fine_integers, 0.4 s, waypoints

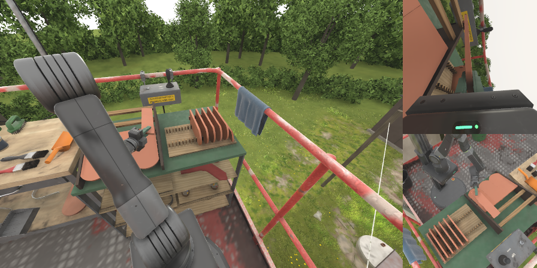R 577 -77 201, 69 -72 -11, -1 -15 99, 12. Base. Camera -94 -40 693, 67 -36 -65, -47 -88 0
57707,-7747,20055,16288,5504,6512,1182,0,0,0

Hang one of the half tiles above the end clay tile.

57931,-7019,18811,14986,5969,5845,0,6,-8,-2
